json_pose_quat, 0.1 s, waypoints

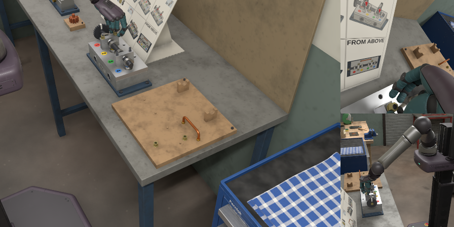R 557 175 117, 0 0 -100, 56 -83 0, 20, tips 15 29 124, 24 64 125, 6 64 125, -10 40 66, -21 39 60. Base. Camera -12 -1066 971, 41 60 -69, 84 -53 3
{"arm": {"position": [0.557, 0.175, 0.117], "rotation": [0.002, -0.957, -0.291, 0.001], "gripper": 0.020, "thumb": [0.015, 0.029, 0.124], "index": [0.024, 0.064, 0.125], "middle": [0.006, 0.064, 0.125], "ring": [-0.010, 0.040, 0.066], "little": [-0.021, 0.039, 0.060]}, "base": [0.000, 0.000, 0.000]}

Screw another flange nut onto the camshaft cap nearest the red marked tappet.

{"arm": {"position": [0.555, 0.177, 0.117], "rotation": [-0.003, -0.857, -0.514, 0.000], "gripper": 0.021, "thumb": [0.016, 0.029, 0.124], "index": [0.024, 0.063, 0.125], "middle": [0.007, 0.064, 0.125]}}
